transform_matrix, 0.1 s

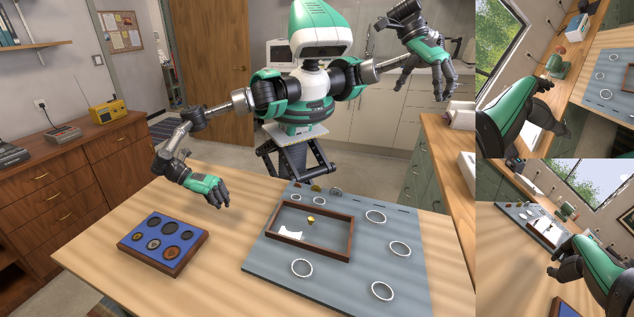R 347 -525 80, 23 27 -93, 60 72 36, 5, tips 15 32 125, 16 61 126, 7 44 74, -10 40 66, -21 40 59. L 493 27 363, 0 0 -100, -100 0 0, 96, tips 15 12 123, 21 -106 124, 4 -106 125, -13 -107 122, -28 -104 102. Base. Camera 905 -671 564, -81 31 -49, 39 92 -8
right matrix: -0.769 0.595 0.231 0.347 0.639 0.719 0.274 -0.525 -0.003 0.358 -0.934 0.080; gripper: 0.005; thumb: 0.015 0.032 0.125; index: 0.016 0.061 0.126; middle: 0.007 0.044 0.074; ring: -0.010 0.040 0.066; little: -0.021 0.040 0.059
left matrix: 0.001 -1.000 0.000 0.493 -1.000 -0.001 0.000 0.027 0.000 0.000 -1.000 0.363; gripper: 0.096; thumb: 0.015 0.012 0.123; index: 0.021 -0.106 0.124; middle: 0.004 -0.106 0.125; ring: -0.013 -0.107 0.122; little: -0.028 -0.104 0.102
base: 0.000 0.000 0.000

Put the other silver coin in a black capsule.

right matrix: -0.859 0.484 0.164 0.356 0.512 0.814 0.275 -0.480 -0.001 0.320 -0.947 0.080; gripper: 0.006; ring: -0.010 0.040 0.065
